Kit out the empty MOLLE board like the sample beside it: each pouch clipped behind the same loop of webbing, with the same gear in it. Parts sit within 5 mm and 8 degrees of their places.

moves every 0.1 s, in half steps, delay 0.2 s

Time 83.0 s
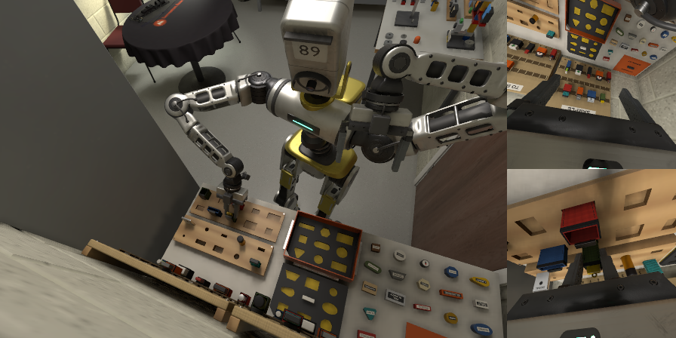C557 R448729341482586453593500464030e413650413 L549629326485585449596500472110e625601341

R509420442
R511430430e521452452
R511438424
R513442419
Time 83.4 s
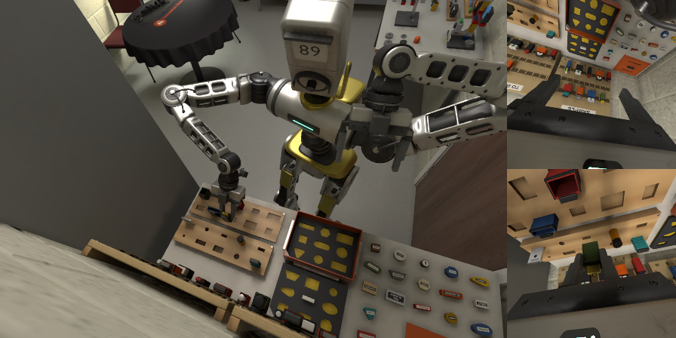C557 R449711331482587453593500464030e415639409 L549629326485585449596500472110e625601341

R512444417
R512446415
R512446415
R512446417
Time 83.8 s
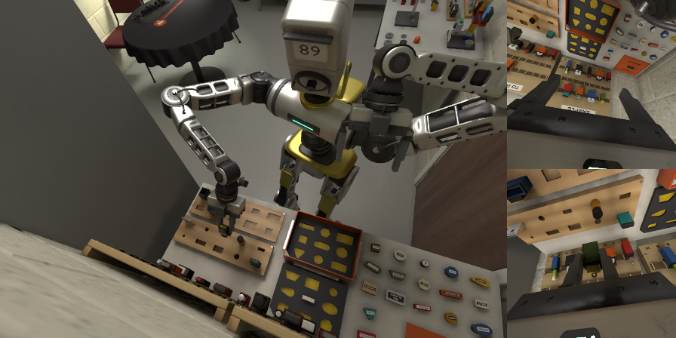C557 R452697314482587454593500464030e422632396 L549629326485585449596500472110e625601341

R512446417
R510446417
R510446417
R509444418
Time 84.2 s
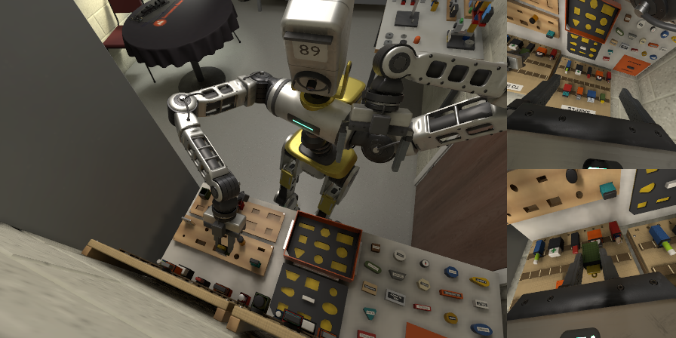C557 R455685295482587454593500464030e431629383 L549629326485585449596500472110e625601341

R505442421
R498448437
R494458455
R496476476
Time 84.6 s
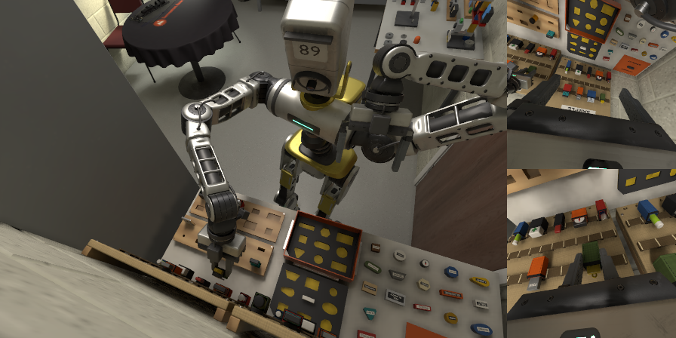C557 R457673277482587454593500464030e445628371 L549629326485585449596500472110e625601341

R497492492
R498498501500500500500
R498500501
hold
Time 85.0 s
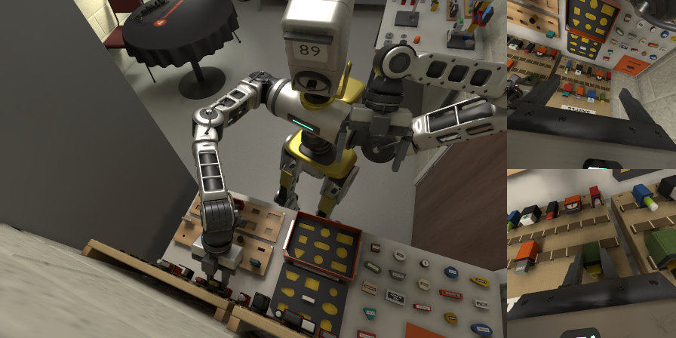C557 R456667271482587453593500464030e452628366 L549629326485585449596500472110e625601341

R499502498
R497502491
R494506483
R495516487
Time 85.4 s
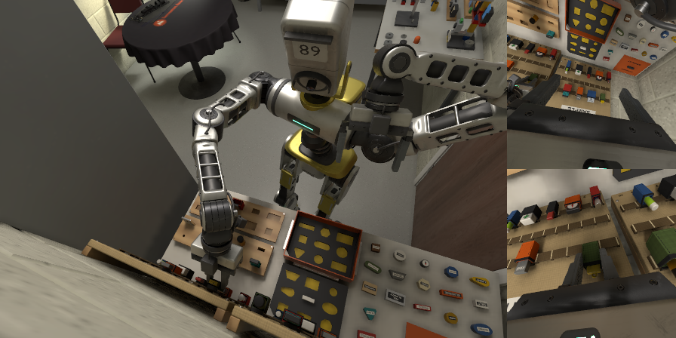C557 R456667271482587454593500464030e452628366 L549629326485585449596500472110e625601341

R498526494
R499540496
R497546499
R497544499
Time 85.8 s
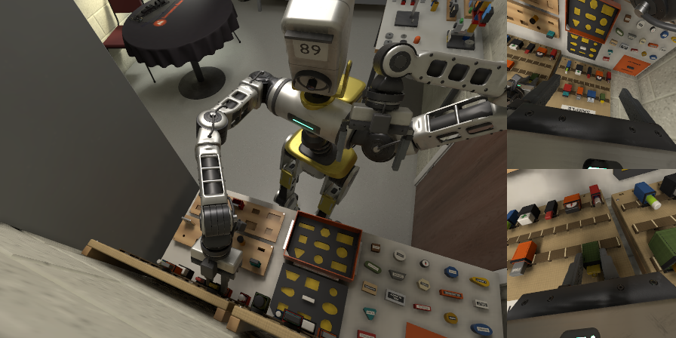C557 R456670269482587454593500464031e453630365 L549629327485585449596500472110e625601341

R500534500
R498520501
hold
hold
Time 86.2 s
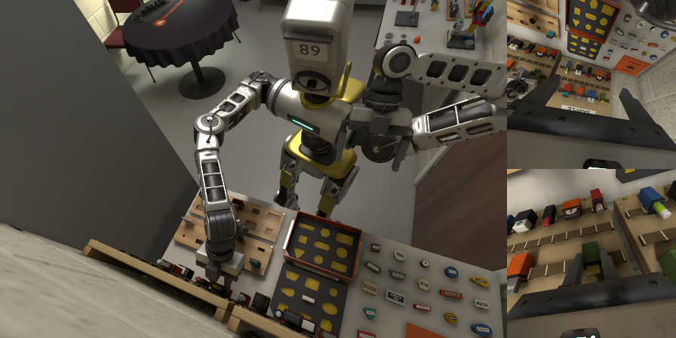C557 R456678269482587453593500464031e451633365 L549629326485585449596500472110e625601341

R498504501502500499514
R499502503
R505504513
R515506529
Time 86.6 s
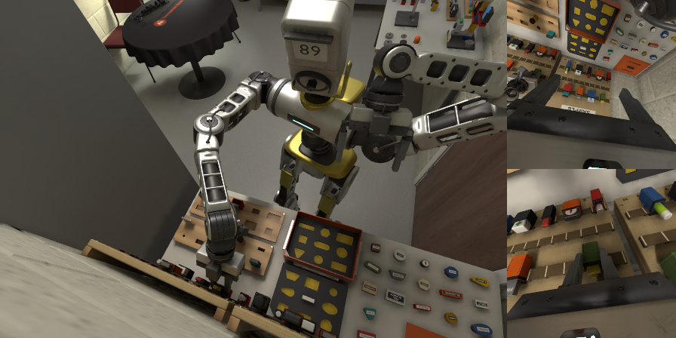C557 R456678269482587453593500464039e451633365 L549629326485585449596500472110e625601341

R523526547
R529550557500500500508
R531570555504500499500
R530580549509500495500
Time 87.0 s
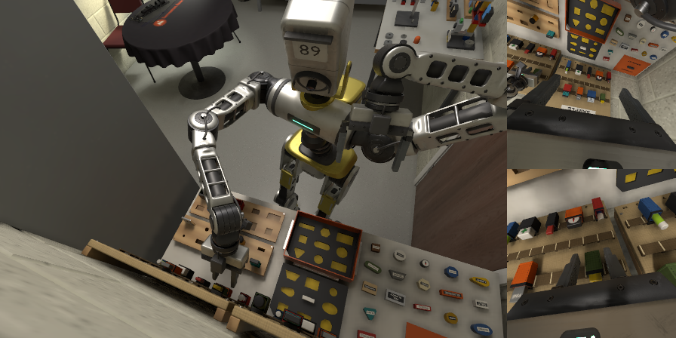C557 R459682275482587454593500464044e445632369 L549629326485585449596500472110e625601341

R530586542511500496500e492522501
R529590538511500496500
R527592535511500496500
R524590532511500496500
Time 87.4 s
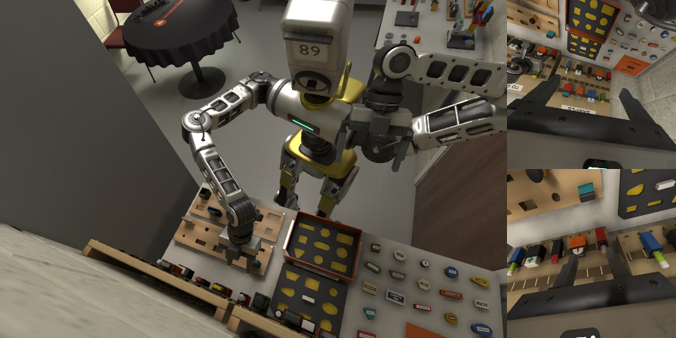C557 R465699286484589458593500464052e440636372 L549629326485585449596500472110e625601341

R521586529511500496500
R517580524511500496500
R511562513
R504540505
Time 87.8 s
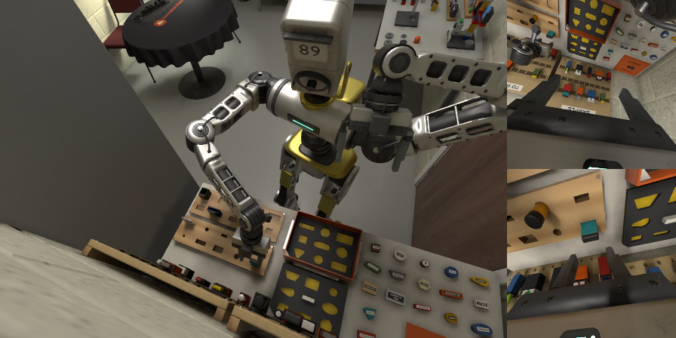C557 R471719293486593466593500464052e441644370 L549629326485585449596500472110e625601341

R501518502
hold
hold
R500500500500500500475
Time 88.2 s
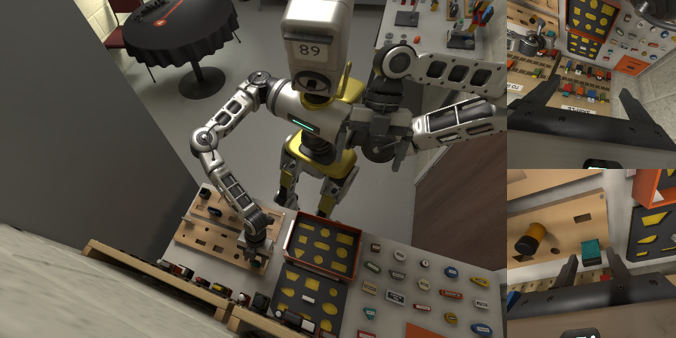C557 R472728295487594468593500464052e442650368 L549629326485585449596500472110e625601341

hold
hold
hold
R500486500
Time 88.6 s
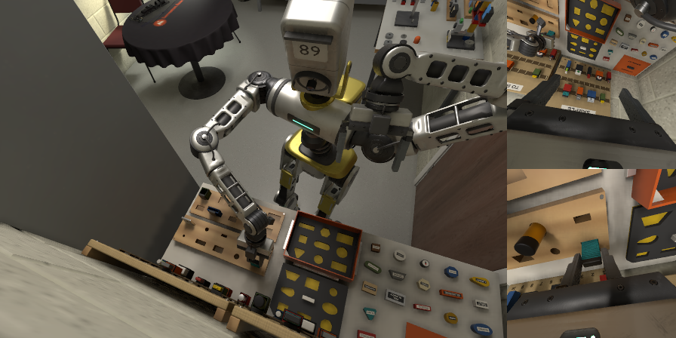C557 R472728295487594468593500464033e442650368 L549629326485585449596500472110e625601341

R500460500
R498430501
R499408503
R494410519
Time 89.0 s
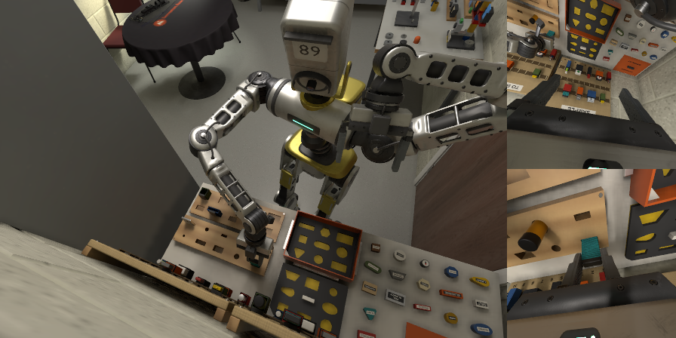C557 R472724295487594468593500464033e441647369 L549629326485585449596500472110e625601341

R484430550
R475460577
R470492594
R468512599502500499500e449486570
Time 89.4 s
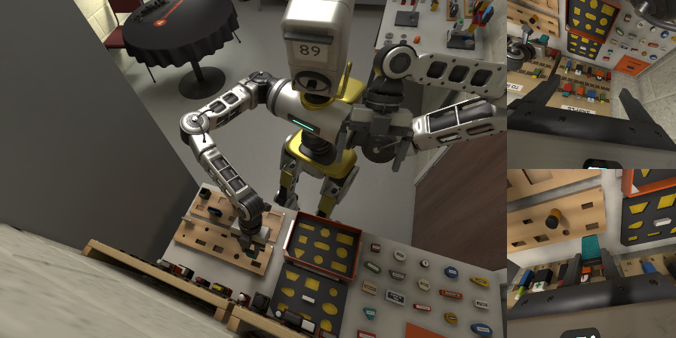C557 R470706301487594468593500464033e436636375 L549629326485585449596500472110e625601341

R468518599e451490575
R469520601e454498578
R469520601e456504584
R468518599e463506586
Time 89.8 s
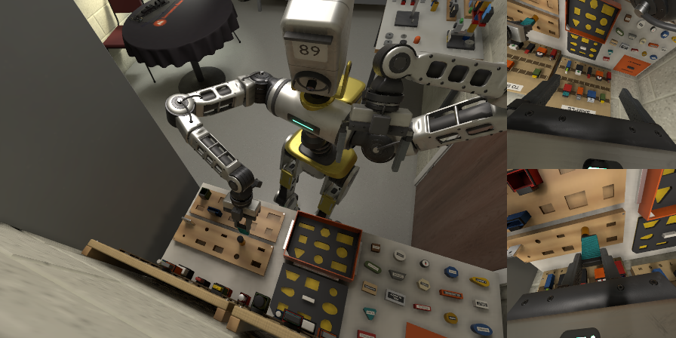C557 R463706322488594468593500464033e425633391 L549629326485585449596500472110e625601340

R468518599e468508593
R473520589e476512585
R478520570
R486516543
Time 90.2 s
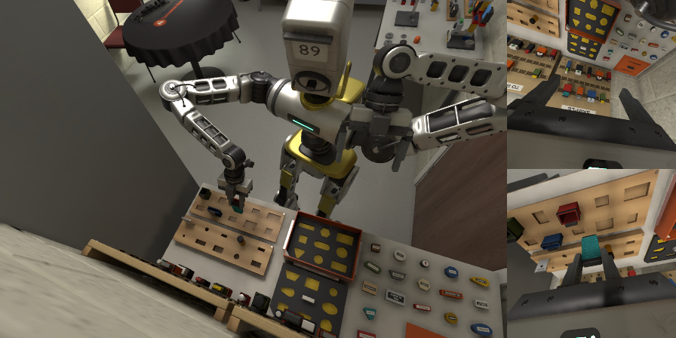C557 R456710344488594468593500464033e416634411 L549629326485585449596500472110e625601340

R494508519
hold
hold
R501512497
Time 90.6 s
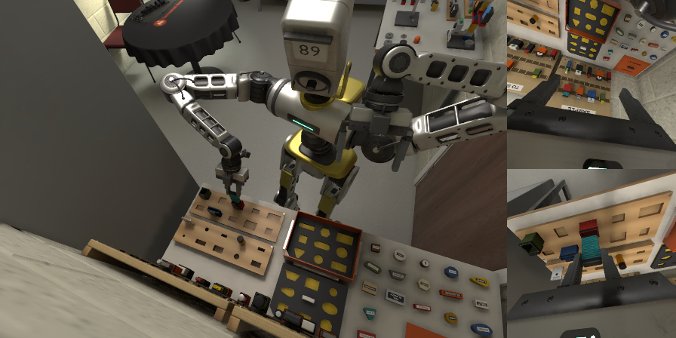C557 R453714355488594468593500464033e414637422 L549629326485585449596500472110e625601341

R504526499
R502548499
R500564500
R500552500
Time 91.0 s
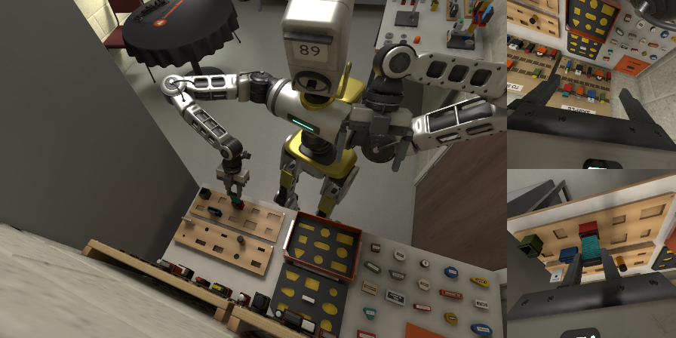C557 R453716355487594468593500464033e414638420 L549629326485585449596500472110e625601341

R501528502
R500510500
hold
hold
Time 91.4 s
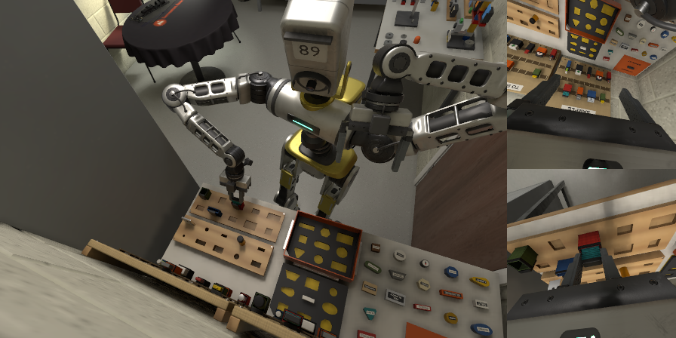C557 R453727355487594468593500464033e413645417 L549629326485585449596500472110e625601341

R500502500498500501523
R500504500496500501500
R500506500496500501500
R500512500494500502500
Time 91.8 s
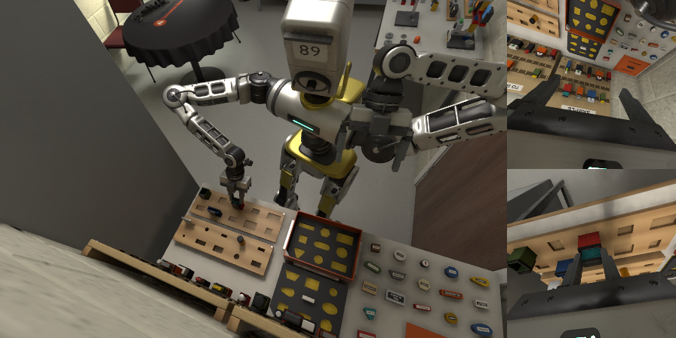C557 R453727354487594467593500464033e413645417 L549629326485585449596500472110e625601341

R499524498489500504500
R499528498485500505500
R498524501483500506500
R500520500485500505500
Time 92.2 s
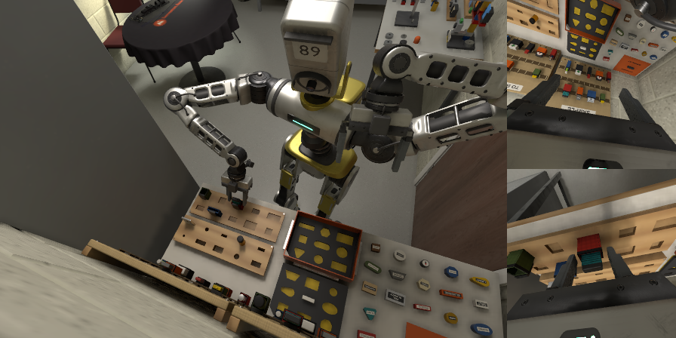C557 R453731354485591461593500464056e413649418 L549629326485585449596500472110e625601341

R500512500491500503500
R500504500
hold
hold
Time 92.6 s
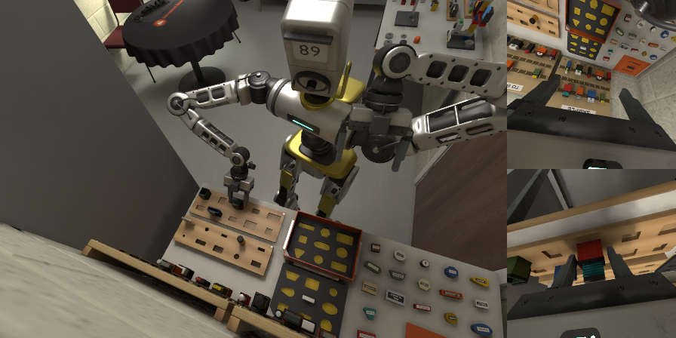C557 R453734354482587453593500464056e413655420 L549629326485585449596500472110e625601341

R500500500500500500480
hold
hold
hold
R500486500
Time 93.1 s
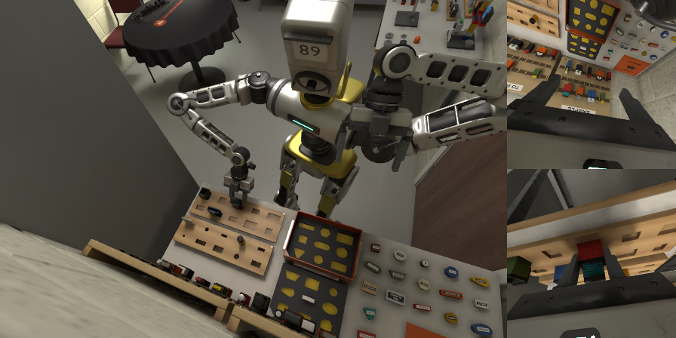C557 R453734354482587453593500464042e413655420 L549629326485585449596500472110e625601341

R499460498
R488438485
R470428464
R455428446
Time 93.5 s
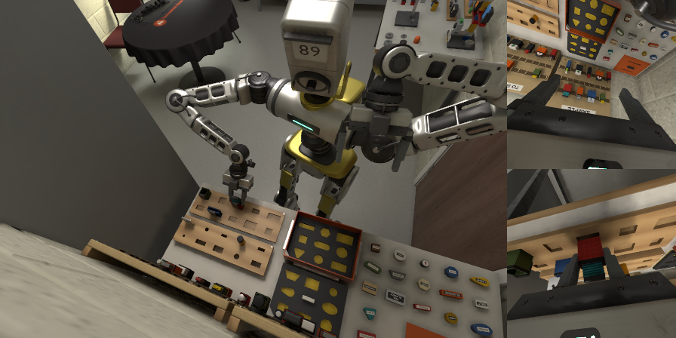C557 R453729354482587453593500464042e412652421 L549629326485585449596500472110e625601341

R449434436
R446440432
R444442433
R444440433
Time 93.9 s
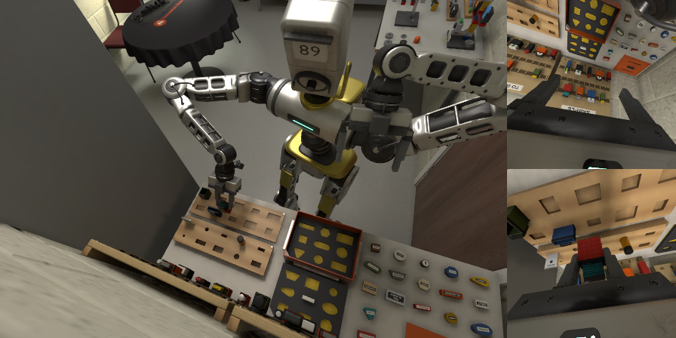C557 R443713342482587453593500464042e413641422 L549629326485585449596500472110e625601341

R446440432
R446440432
R446442432
R444442433e514478461
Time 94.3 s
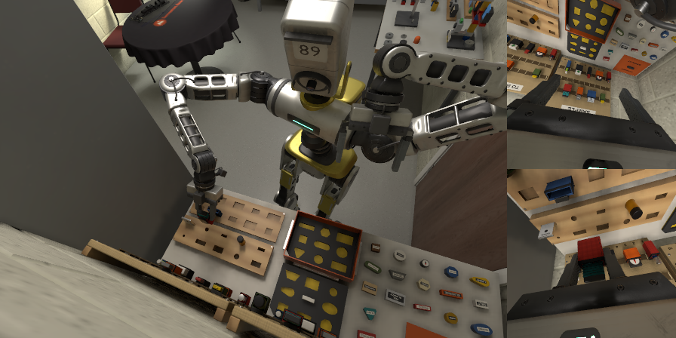C557 R431700327482587453593500464042e415635418 L549629326485585449596500472110e625601341

R444442433
R444440433
R444440433
R444440433
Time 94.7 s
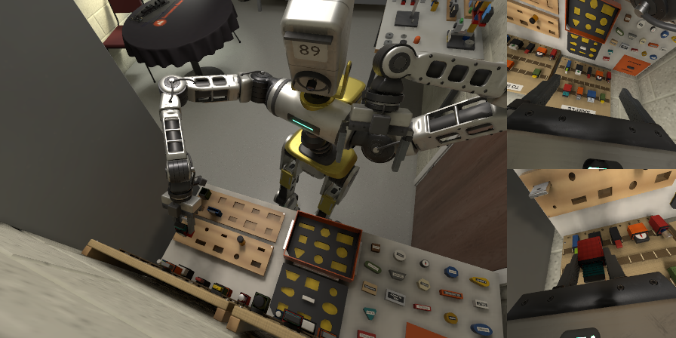C557 R418687311482587453593500464042e417630409 L549629326485585449596500472110e625601341

R446440434
R455442440
R468446452
R481462471
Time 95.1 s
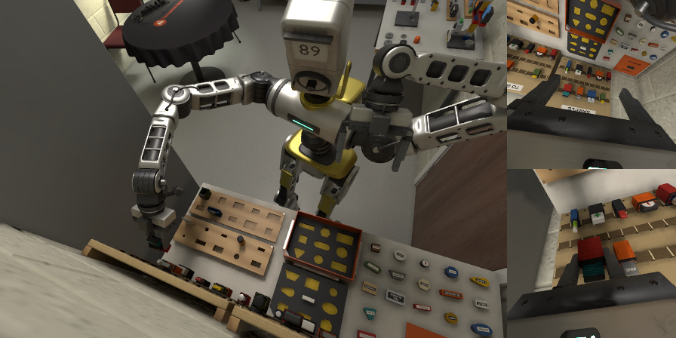C557 R407674297483587454593499464042e423630396 L549629326485585449596500472110e625601341

R490484489
hold
R498500501
hold
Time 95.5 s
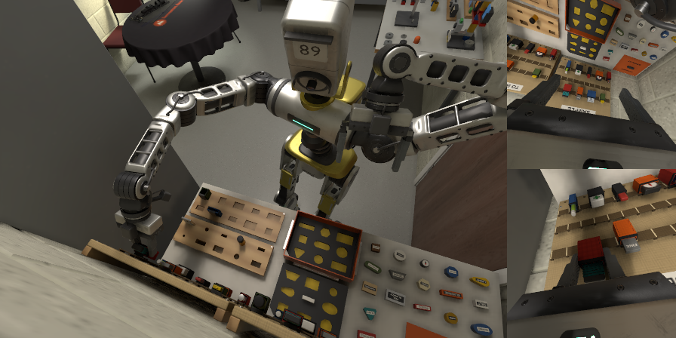C557 R403667291482587453593500464042e428629387 L549629326485585449596500472110e625601341

R498500494
R495502485
R495508485
R497516492
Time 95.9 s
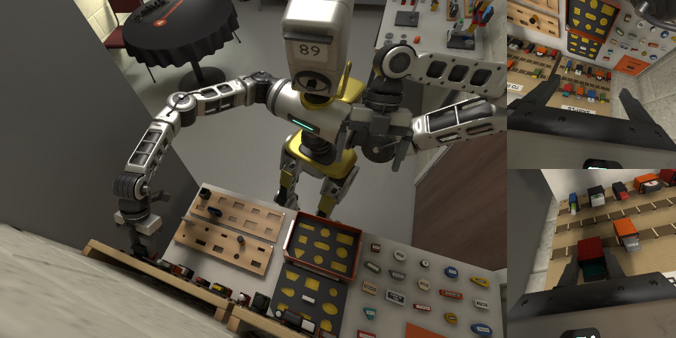C557 R403667291482587453593500464042e429629386 L549629326485585449596500472110e625601341

R499530496
R497544499
R498546501
R498540501
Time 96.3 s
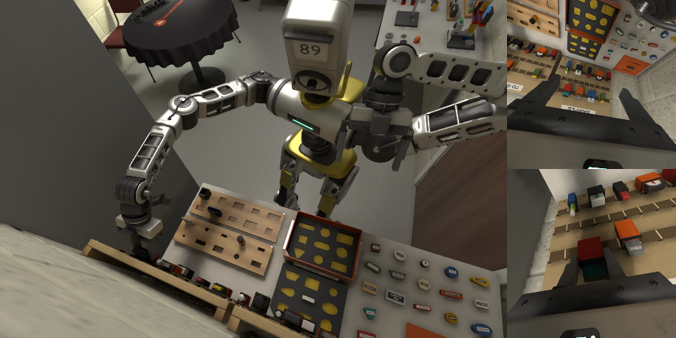C557 R403671290482586453593500464043e429631385 L549629327485585449596500472110e625601341

R500528500
hold
hold
hold
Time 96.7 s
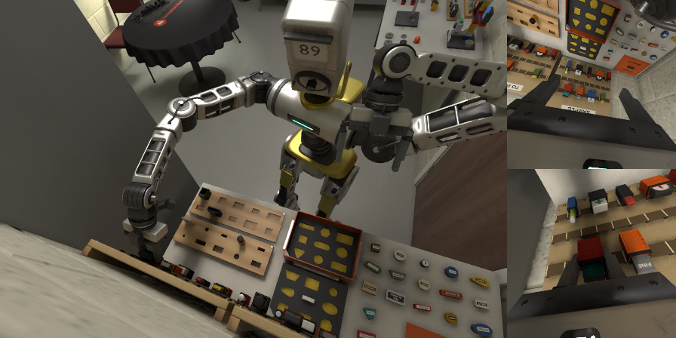C557 R402678290482586453593500464042e427634386 L549629326485585449596500472110e625601341

R500502500502500499514
R501500502
R505500515
R512502534
R516514560e466482565
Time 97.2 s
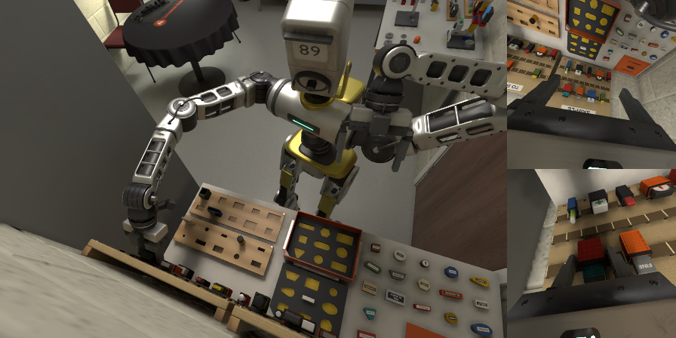C557 R402678290482587453593500464056e427634386 L549629326485585449596500472110e625601341

R516526579500500500506
R512542585
R507556583
R503566578
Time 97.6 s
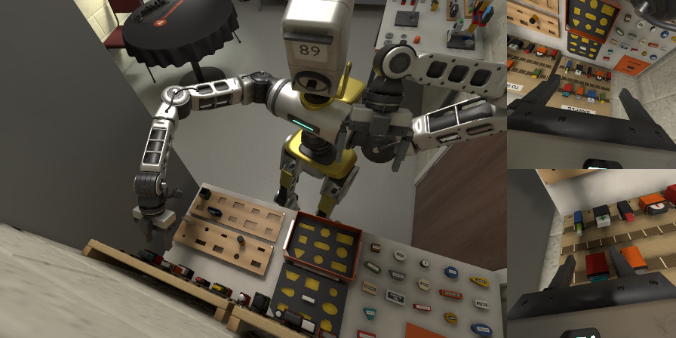C557 R406681302481586453593500464062e420631400 L549629326485585449596500472110e625601341

R497570573
R496574570
R494580566
R493584558
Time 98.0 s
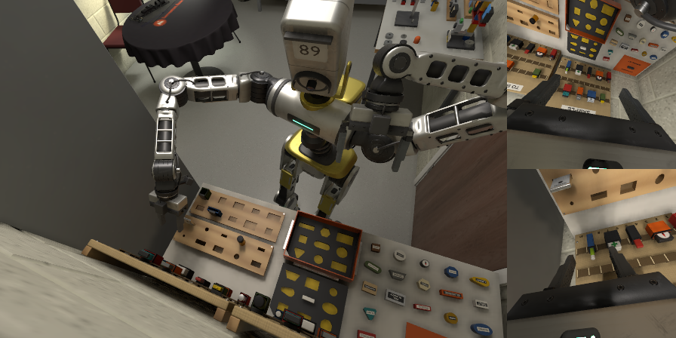C557 R406695319482586453593500464062e415636416 L549629326485585449596500472110e625601341

R495586551
R497586539e497526520
R497582527
R498562513
